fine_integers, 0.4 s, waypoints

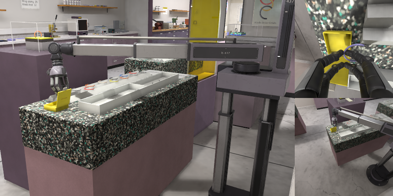R 617 -875 937, 18 24 -95, -98 -1 -18, 0, tips 18 -7 147, 18 9 147, -18 6 146, -18 -6 146. Camera 1700 317 1362, -83 -48 -28, -51 86 1
61674,-87494,93651,-20375,19778,629,0,1842,-678,14667,1842,899,14653,-1842,607,14596,-1842,-565,14621

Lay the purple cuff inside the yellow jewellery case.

66294,-86890,93665,-20351,19691,247,18,1842,-23,14376,1842,-135,14227,-1842,-274,14225,-1842,317,14240
